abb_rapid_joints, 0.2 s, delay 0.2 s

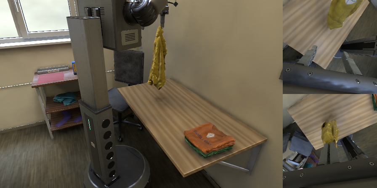R joints 132 11 -111 113 -62 33 48, 435 -75 583, 0 0 -100, -57 -82 0, 4. L joints 101 45 -118 108 -44 24 -106, 467 204 392, -17 -51 -84, -97 -7 23, 70. Torso joints 940. Base. Camera -594 -906 723, 62 64 -45, 71 -71 -1
T_ROB_R: MoveAbsJ [132.3,10.8,-110.9,113.4,-61.9,33.3,47.7], vmax, fine, tool0;
T_ROB_R: g_MoveTo 3.6;
T_ROB_L: MoveAbsJ [101.0,45.2,-118.5,108.3,-44.4,23.9,-106.0], vmax, fine, tool0;
T_ROB_L: g_MoveTo 70.2;
Set_torso [940.0];
Set_base [0.0,0.0,0.0];

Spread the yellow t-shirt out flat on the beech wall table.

T_ROB_R: MoveAbsJ [132.9,11.3,-111.2,114.4,-60.8,33.5,32.2], vmax, fine, tool0;
T_ROB_R: g_MoveTo 5.5;
T_ROB_L: MoveAbsJ [96.7,46.5,-118.2,102.9,-39.4,30.4,-115.5], vmax, fine, tool0;
Set_base [-0.1,0.0,0.0];
